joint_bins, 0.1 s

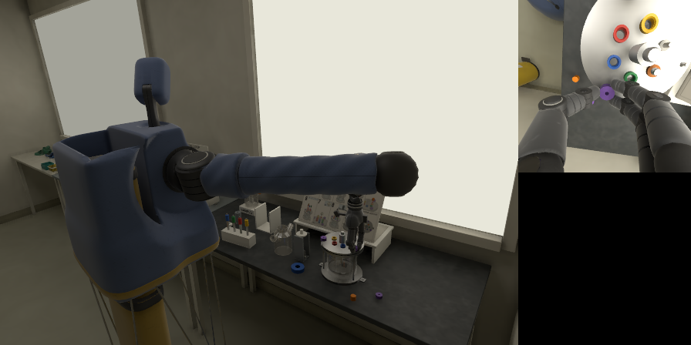R joints 102 65 -115 115 -75 -2 123, 633 -453 183, 0 -1 -100, 96 27 0, 14, tips 0 -18 176, 15 19 177, -15 18 178. Torso joints 809. Base. Camera -448 -1109 954, 63 71 -33, 73 -68 -6

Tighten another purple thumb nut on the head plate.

129 128 127 128 128 128 165 1 128 128 128 128 128 128 128 128 128 128 128 128 128
